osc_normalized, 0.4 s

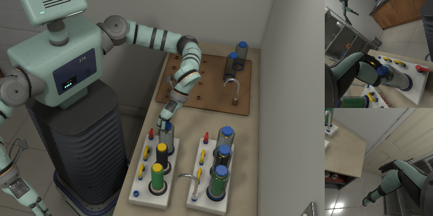R 470 -404 1127, 0 0 -100, 100 0 0, 81, tips 13 -10 103, 18 89 104, 3 90 105. L 474 97 1011, 0 0 -100, -9 100 0, 27, tips 24 -20 104, 19 -62 105, 0 -58 105. Base. Camera 951 -449 1906, -45 50 -74, 74 67 0

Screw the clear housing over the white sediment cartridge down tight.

[0.000, 0.000, 0.000, 0.000, 0.000, 0.000, -1.00, 0.000, 0.000, 0.000, 0.000, 0.000, 0.000, 0.000, 0.000, 0.000, 0.005, 0.003, 0.000, -0.006, -0.010, -0.182, 0.69, -0.007, -0.003, 0.000, 0.000, 0.000, 0.000, 0.000, 0.000, 0.000, 0.000, 0.000, 0.000]
